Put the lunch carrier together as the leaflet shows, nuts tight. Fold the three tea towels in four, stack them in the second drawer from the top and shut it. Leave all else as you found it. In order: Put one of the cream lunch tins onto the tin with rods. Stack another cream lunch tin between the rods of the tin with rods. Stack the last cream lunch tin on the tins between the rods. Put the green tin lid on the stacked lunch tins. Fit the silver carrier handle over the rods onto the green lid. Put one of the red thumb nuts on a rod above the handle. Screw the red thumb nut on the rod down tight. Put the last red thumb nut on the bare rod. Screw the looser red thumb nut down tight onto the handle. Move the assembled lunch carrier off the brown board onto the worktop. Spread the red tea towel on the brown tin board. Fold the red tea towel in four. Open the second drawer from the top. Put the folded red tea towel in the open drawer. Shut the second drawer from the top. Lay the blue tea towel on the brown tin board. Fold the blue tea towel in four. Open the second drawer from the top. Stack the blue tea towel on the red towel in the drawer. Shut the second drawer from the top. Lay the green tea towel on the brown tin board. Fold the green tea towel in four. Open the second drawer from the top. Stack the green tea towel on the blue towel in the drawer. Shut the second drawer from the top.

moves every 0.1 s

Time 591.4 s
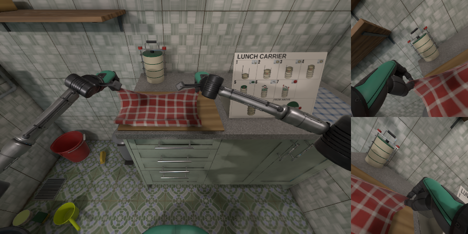C544 R523580388501587548500452587000t515540625i516553626m506545563r490543556l478542551e591553290 L425579389500587549500549413000t517458622i519446624m506455563r490457556l478458551e391570267 E500540

R501505475504500500500 L500505474504500500500
R500508475504500500500 L500508474504500499500
R500510475505500500500 L499509475505500499500
R500512475505500500500 L499511476505500500500
R500513476505500500500 L500512476505500500500
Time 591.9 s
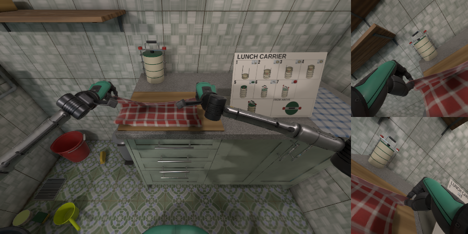C544 R523584374500582557500443582000t515540625i516553626m506545563r490543556l478542551e598557283 L424584375500582557500557418000t517458622i519446624m506455563r490457556l478458551e385573253 E500540

R500513477505500500500 L500512477505500500500e494503473
R500514477505500500500 L500514477505500500500
R500514478504500500500e506506491 L499515478504500500500
R500516480504500500500e505506492 L499516479503500500500
R500517481504500500500 L500517481503500500500
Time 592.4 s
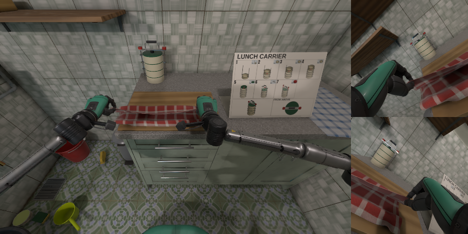C544 R523590363500577563500437577000t515540625i516553626m506545563r490543556l478542551e601561278 L424590364500578563500563422000t517458622i519446624m506455563r490457556l478458551e383576238 E500540

R500517483503500500500 L500516484504499500500
R500515487502500500500 L500514487
R500510491502500500500 L499509491502500500500
R500505495 L499506495
R500503497 L500503498
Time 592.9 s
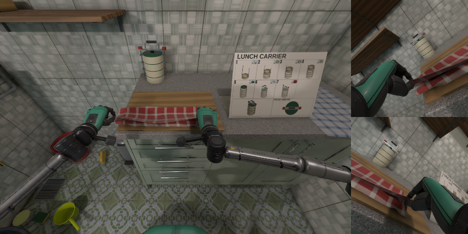C544 R523598356500574567500433574000t515540625i516553626m506545563r490543556l478542551e602565274 L424597357500574567500567426000t517458622i519446624m506455563r490457556l478458551e387581229 E500540

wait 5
L500499500
hold
hold
hold
L500500499
R500501499 L500501498
